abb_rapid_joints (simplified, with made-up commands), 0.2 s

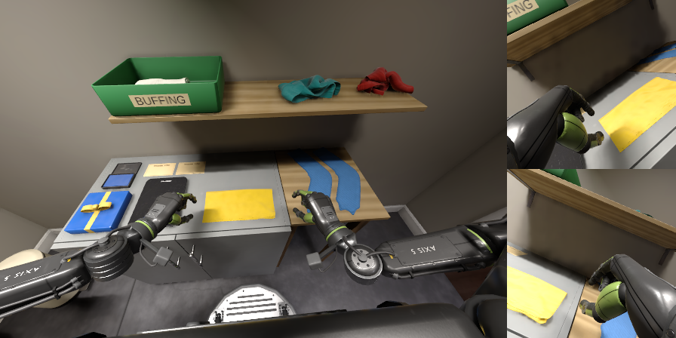R joints 65 68 -124 144 -49 -72 124, 364 -162 911, 60 33 -73, 77 0 64, 17, tips 15 24 124, 15 69 125, 6 43 74, -10 40 66, -22 39 59. L joints 31 76 -71 142 -18 -42 93, 376 168 901, 40 -31 -86, -85 24 -48, 19, tips 15 -23 125, 16 -70 125, 7 -44 74, -10 -41 66, -21 -39 60. Torso joints 413. Base. Camera 99 -6 1380, 67 -5 -74, -8 -100 0
T_ROB_R: MoveAbsJ [65.4,67.8,-124.1,143.7,-49.4,-71.7,123.8], v10, fine, tool0;
T_ROB_R: g_MoveTo 16.8;
T_ROB_R: Set_thumb [14.9,24.4,124.2];
T_ROB_R: Set_index [15.4,69.1,125.1];
T_ROB_R: Set_middle [6.3,43.4,73.8];
T_ROB_R: Set_ring [-9.9,40.1,66.2];
T_ROB_R: Set_little [-21.5,39.3,59.2];
T_ROB_L: MoveAbsJ [31.0,76.3,-71.0,142.0,-17.8,-41.8,93.3], v10, fine, tool0;
T_ROB_L: g_MoveTo 18.8;
T_ROB_L: Set_thumb [15.1,-23.4,124.6];
T_ROB_L: Set_index [15.5,-70.3,125.4];
T_ROB_L: Set_middle [6.6,-43.9,74.0];
T_ROB_L: Set_ring [-10.1,-40.6,66.1];
T_ROB_L: Set_little [-21.2,-38.7,59.5];
Set_torso [412.7];
Set_base [0.0,0.0,0.0];

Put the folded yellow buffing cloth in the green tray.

T_ROB_R: g_MoveTo 16.6;
T_ROB_R: Set_thumb [15.0,24.4,124.2];
T_ROB_R: Set_index [15.3,69.2,125.1];
T_ROB_R: Set_middle [6.2,43.3,73.8];
T_ROB_R: Set_ring [-9.9,40.1,66.3];
T_ROB_R: Set_little [-21.3,39.3,59.3];
T_ROB_L: MoveAbsJ [35.9,74.7,-72.1,140.3,-7.9,-39.0,85.0], v100, fine, tool0;
T_ROB_L: g_MoveTo 20.4;
T_ROB_L: Set_thumb [15.1,-22.2,124.7];
T_ROB_L: Set_index [15.4,-71.8,125.4];
T_ROB_L: Set_ring [-10.1,-40.7,65.9];
T_ROB_L: Set_little [-20.8,-38.8,59.5];
Set_base [0.0,0.1,0.0];
